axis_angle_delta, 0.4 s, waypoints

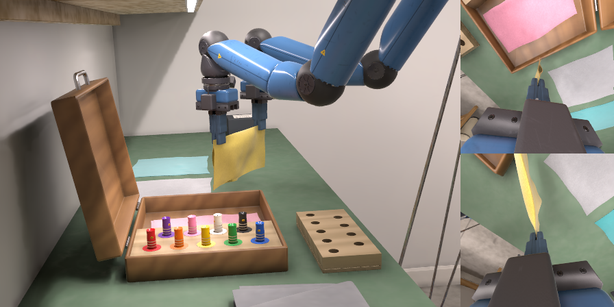R 566 -107 183, 0 2 -100, 100 -2 0, 2. L 570 93 182, 0 0 -100, 100 -2 0, 2. Base. Camera -181 1214 449, 53 -82 -22, -85 -53 -4

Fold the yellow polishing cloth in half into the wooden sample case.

right position: -1.7 5.1 0.1; rotation: 0.12 0.01 -0.99 12.8; gripper: 0.2
left position: 2.6 4.5 0.1; rotation: -0.01 0.01 -1.00 12.6; gripper: 0.0
base: 0.0 0.0 0.0
